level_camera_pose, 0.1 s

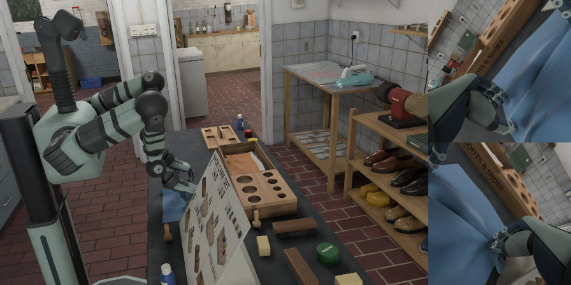R -144 692 1076, 0 100 0, 99 -1 17, 0, tips 14 36 105, 19 45 106, 2 40 104, -10 38 102. L -173 701 1250, 6 100 1, -99 6 -16, 36, tips 6 -1 104, 18 -50 106, 3 -50 105, -11 -50 102. Base. Camera 728, -3 39 92, 100 8 0
R464673519500600500599499517000t500500500i500500500m500500500r500500500 L457675563506600501401506484036t500500500i500500500m500500500r500500500 B500500500

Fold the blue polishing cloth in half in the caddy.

Rt503534480i496477488m502493496r500501500 L457676562506600501401506484036i500499500r500499500
